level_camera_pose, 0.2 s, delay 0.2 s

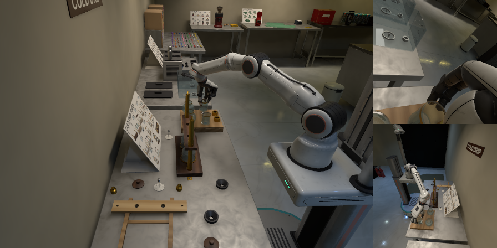R 141 707 1441, 0 100 1, 60 0 80, 50, tips 21 29 176, 34 101 178, 9 101 178, -14 57 85, -30 57 77. Base. Camera 840, 2 53 85, 100 -3 0
R535677610500600501560500580050t500500500i500500500m500500500r500500500l500500500 B500500500

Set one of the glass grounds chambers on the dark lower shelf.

R538664601500600500561500579035t501519496i499490498m500491497r499501495l500501497
